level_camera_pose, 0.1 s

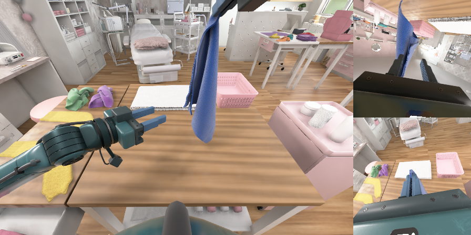R 92 16 381, -22 50 84, 97 0 26, 3. L -59 252 311, 74 16 66, -67 2 74, 45. Base. Head 0 40. Camera 1279, 0 64 77, 100 0 0
R523504345478550584597500526003 L485563328574516566433502574045 B500500500 E500500

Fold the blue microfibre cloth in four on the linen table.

R523504345478549584597500526000
